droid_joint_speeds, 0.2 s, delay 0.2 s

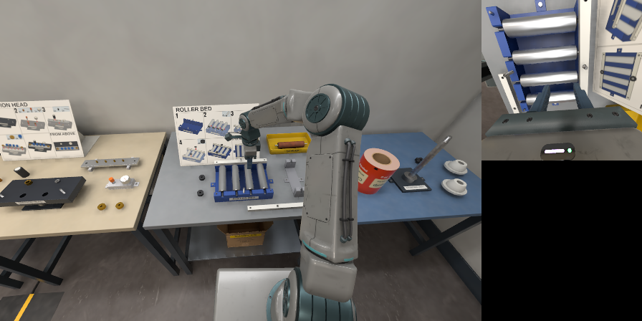R joints 13 43 36 94 -30 52 -60, 599 109 114, 1 0 -100, 100 6 1, 46. Torso joints 533. Base. Camera 5 149 726, 70 0 -71, -1 -100 0

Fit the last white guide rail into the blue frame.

[0.45, -0.43, 0.07, 0.77, 0.08, -0.39, -0.19, 0.58, 0.000, 0.000, 0.000, 0.00]
